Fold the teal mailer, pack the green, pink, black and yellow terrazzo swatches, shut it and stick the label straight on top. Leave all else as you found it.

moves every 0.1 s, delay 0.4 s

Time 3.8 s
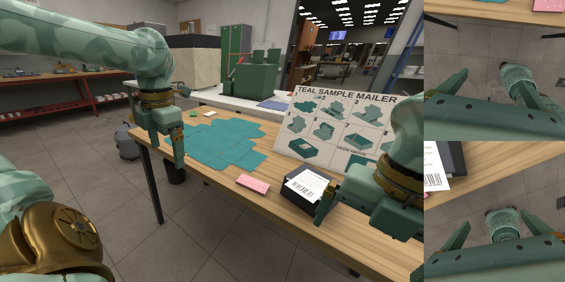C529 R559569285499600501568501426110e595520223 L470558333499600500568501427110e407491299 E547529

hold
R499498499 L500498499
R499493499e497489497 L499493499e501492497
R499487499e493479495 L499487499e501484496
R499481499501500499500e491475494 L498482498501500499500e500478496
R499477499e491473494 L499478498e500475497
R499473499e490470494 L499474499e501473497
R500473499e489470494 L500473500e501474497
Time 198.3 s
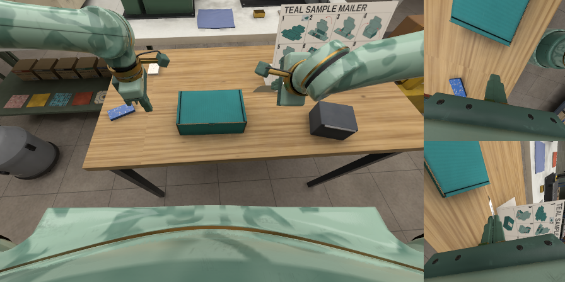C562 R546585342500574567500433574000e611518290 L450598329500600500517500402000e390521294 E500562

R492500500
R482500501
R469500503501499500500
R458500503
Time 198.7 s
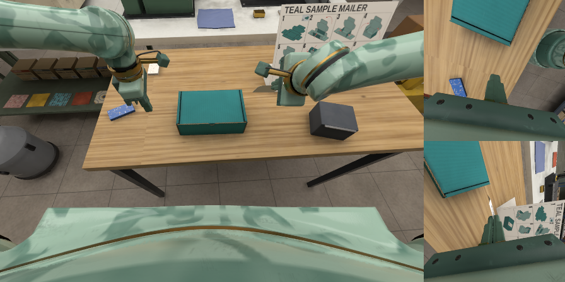C562 R546585342500574567500433574000e611518290 L450598329500600500517500402000e390520294 E500562

R450501503501499500500
R448501504502498500500 L501500500
R449501504 L507501505500501500500
R454503502502499500500e453501516 L515501512500502500500
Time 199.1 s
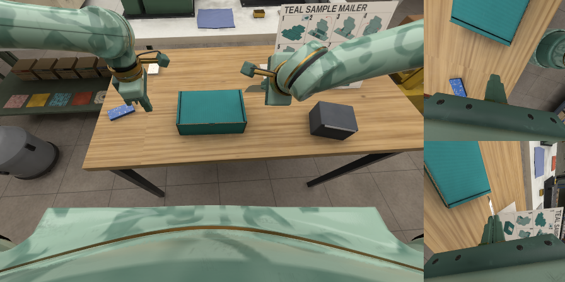C562 R536586343499574568500432574000e604517295 L450598329500600500517500402000e390520294 E500562

R465508500503499500500e461504510 L527502523500503500500
R477513499505499501500 L537503532500504500500
R490516495506499501500 L544503536501505500500
R498522490506499500500 L545507536500505499500
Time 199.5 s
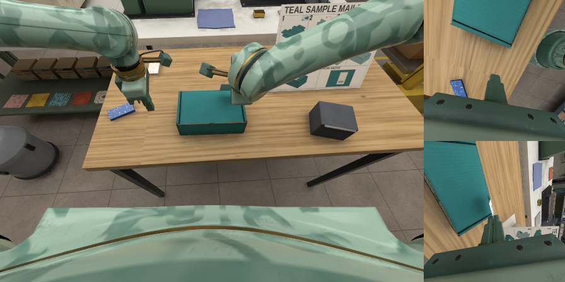C562 R514586345498572569498431572000e583517306 L452599330500600500516500401000e392520295 E500562

R501521488507500500500 L545505539501505499500
R500520486506500501500 L545505536501504499500
R500519486506499501500 L543506526501503500500
R501519487505500500500 L541509516502503500500
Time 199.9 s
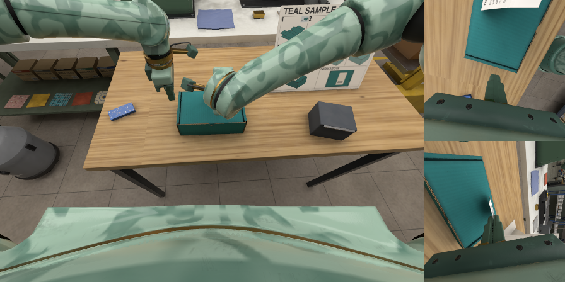C562 R505593344498568573498427568000e570522310 L465601343499600499511500401000e408524305 E500562

R501518490504500500500 L539511506
R500516493504500500500e490516501 L535512499
R500515494504500500500e490514501 L530513496
R500512496503500500500 L523513496
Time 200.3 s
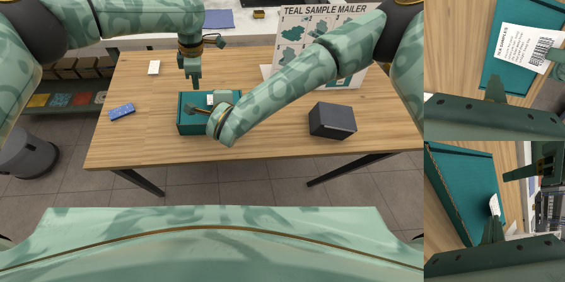C562 R505603338497560580498420560000e566530311 L487604358500600499505499400000e432531311 E500562

R500508497 L514510497
R501505498501500500500 L506507498
R500504499 L501504499
hold
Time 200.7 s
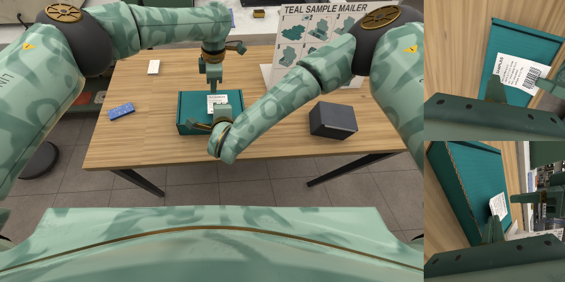C562 R505609335497555583498417555000e562536311 L501609358500600500504500400000e447536310 E500562

R500503499
hold
hold
hold
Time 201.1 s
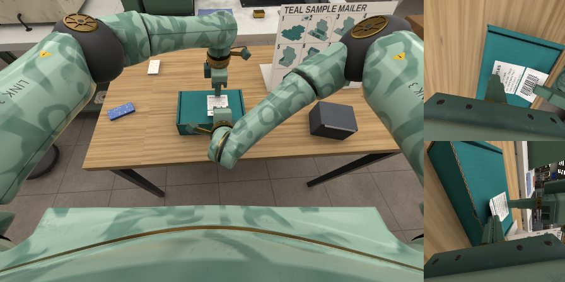C562 R505610335497553585498415553000e561539312 L503612357500600501504501400000e451539310 E500562

hold
L499500501
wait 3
L500504500
L500509500
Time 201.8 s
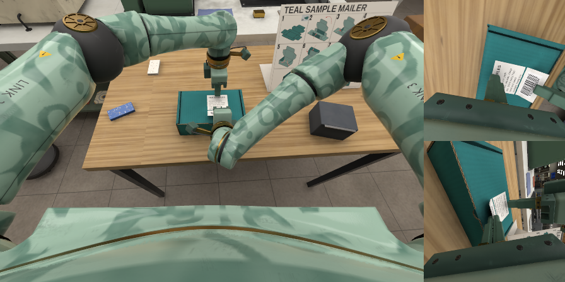C562 R505610335497553585498415553000e561540312 L503612357500600501504501400000e451539310 E500562

L500509500
R500502500498500500518 L500506500
R500499502
R500495503 L500506500499500500500
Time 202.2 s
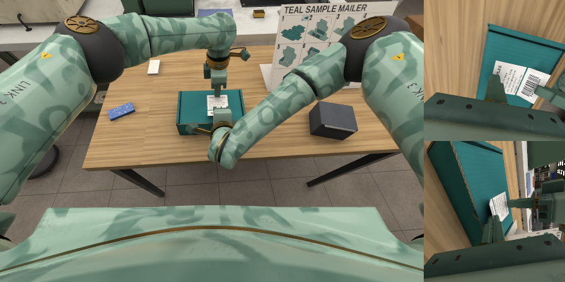C562 R505610335497553585498415553000e561540312 L503613357500600500504500400000e451540310 E500562

R500496502
hold
R500500497
R501500493
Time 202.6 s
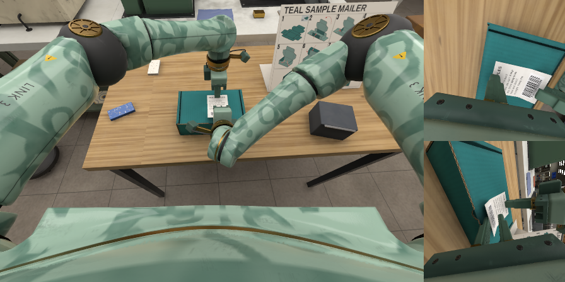C562 R505610335497553585498415553018e561539312 L503614358500600501504501400000e451541310 E500562

R503498487 L500501500e500497500
R506496484 L500496498e497492501
R515489483 L500495486
R525481486499501501510e522486498 L501497475
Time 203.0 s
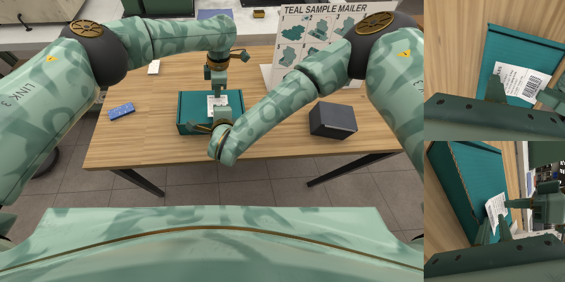C562 R505609335497554584498416554018e562538312 L503614358500600500504500400000e452541310 E500562

R533478490495505504500e534477496 L500503481
R538481494491510507527e542477492 L500508493
R538488497485515512500e551478487 L501508499
R535494497480519516519
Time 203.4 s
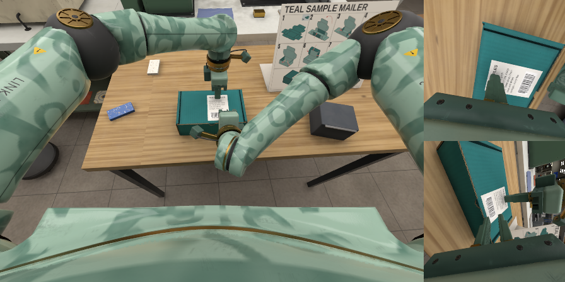C562 R510606328497555584499416555018e564538311 L503612353500600500504500400000e449538310 E500562

R533497496478521518500 L501501500
R532497496477522519520 L501496497
R530496496477522519500 L501495486
R529495494478521519518 L501497475
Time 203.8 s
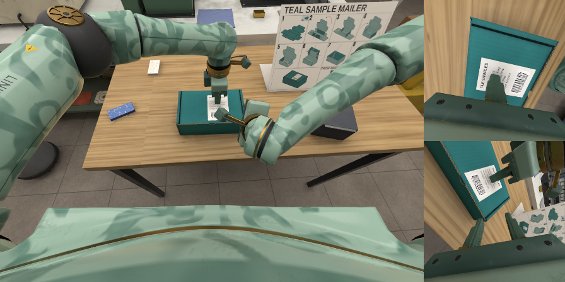C562 R524599326501565576515425564047e582529308 L503614350500600500504500400000e447537311 E500562

R527494494479520518500 L500503481
R525495495480519516506 L500508493
R519496498485515512500 L500508500
R512497499490509508500
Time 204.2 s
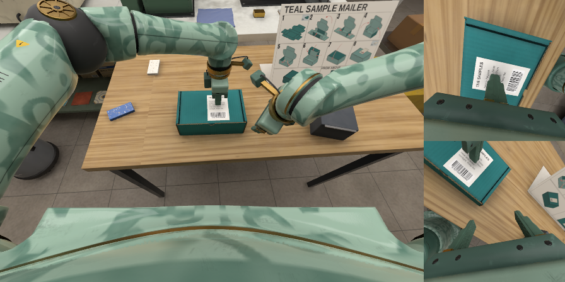C562 R539597323498589546559464572100e605525295 L504613346500600500504500400000e445535311 E500562

R505499500495504504500 L499501500
L499496498
R500500500 L500495486
L501497475
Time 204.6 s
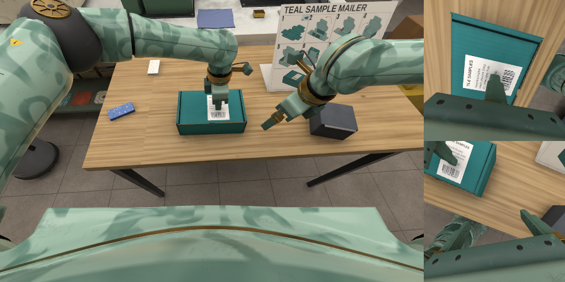C562 R548596321487596525579494561110e620525282 L504614343500600500504500400000e443535311 E500562

L500503481
L500507494
L500508499
L500506500
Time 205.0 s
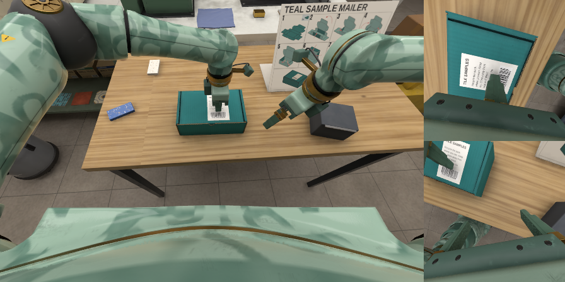C562 R550595321485596521581500558110e621525279 L504613339500600500504500400000e442533311 E500562

hold
hold
hold
hold
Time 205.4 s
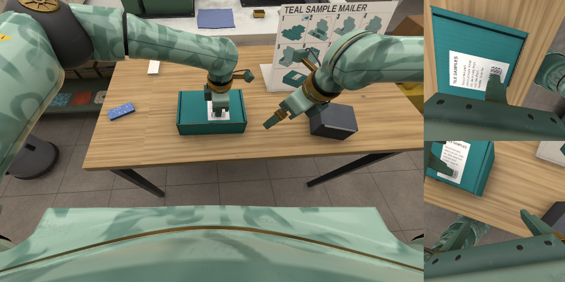C562 R550595321485596522581500558110e621526280 L504614336500600500504500400000e441533311 E500562

hold
R500500502
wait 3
L500502500
L499497500500500500510
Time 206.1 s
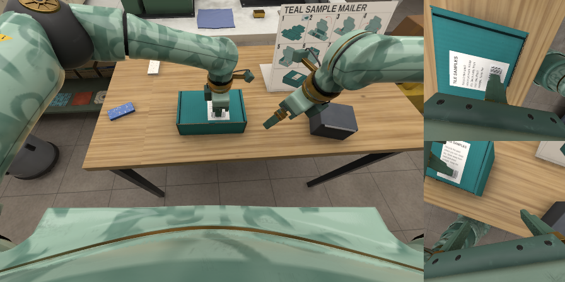C562 R550595321485596522581500558110e621526280 L504614336500600500504500400000e441533311 E500562

L495488498500497499508
L487480496501494498513e483480499
L474480492502489497500
R500500499 L462484490502483496521
L453488489502479495500
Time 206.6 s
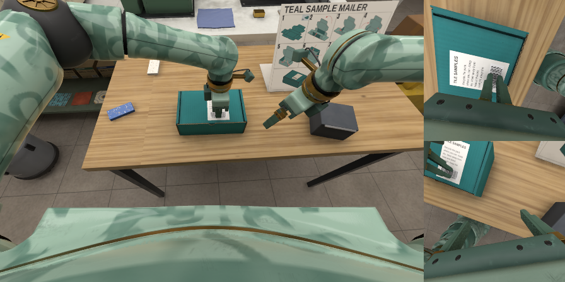C562 R550596321485596521581500558110e621525280 L503613335500600500504500400007e440533311 E500562

L450489487503478495521
L449489486503478494500
L448488486502477494520
L448489487502477495500
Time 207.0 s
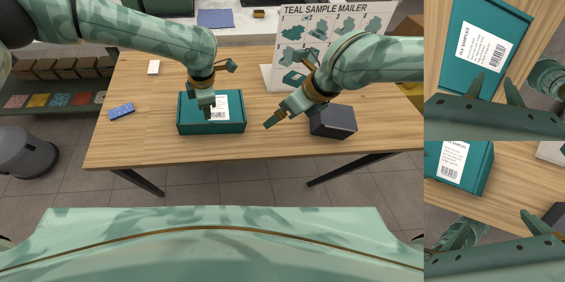C562 R550596321485596521581500558110e621526280 L493606333504600503520502402044e427524310 E500562

L448489487503477495519
L451490487503478495500
L454491488502480495507
L465493492501485496500
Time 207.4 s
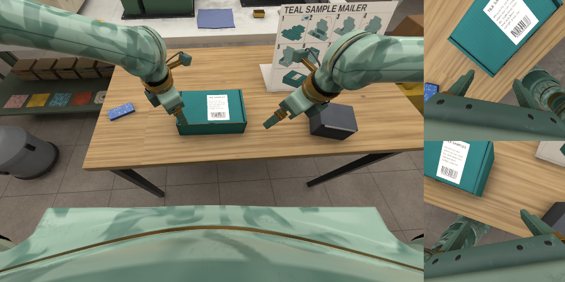C562 R550596321485596521581500558110e621526280 L469601327512599512556503417085e402518301 E500562

L478495495501490498500
L489498498
hold
hold
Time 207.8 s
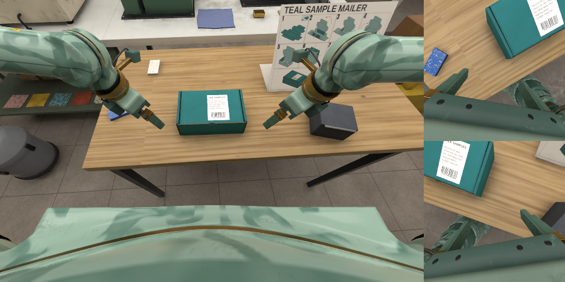C562 R550596321485596522581500558110e621526280 L449596322515597520578500438110e381518284 E500562

hold
hold
hold
hold
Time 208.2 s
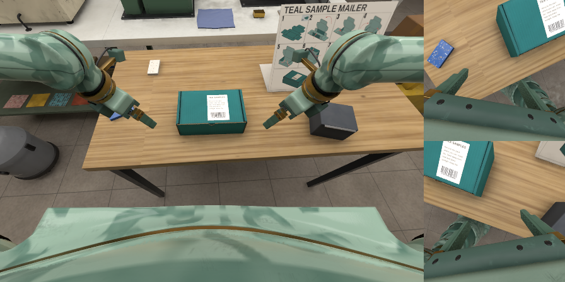C562 R550596321485596521581500558110e621526280 L445596321515596522582500443110e375519277 E500562

hold
hold
hold
hold
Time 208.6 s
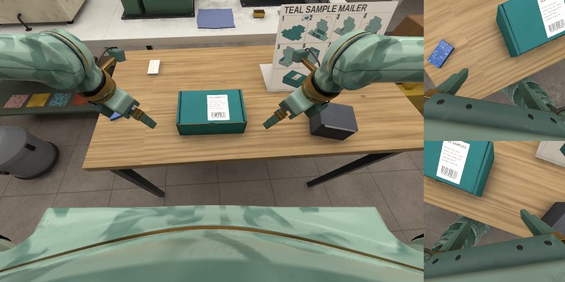C562 R550596321485596522581500558110e621526280 L445596321515596522582500443110e376519277 E500562

hold
hold
hold
hold
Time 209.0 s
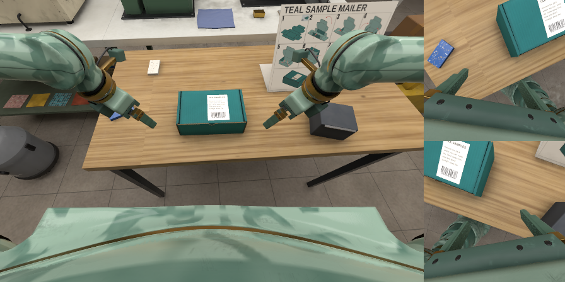C562 R550596321485596522581500558110e621526280 L445596321515596522582500443110e376519277 E500562

done
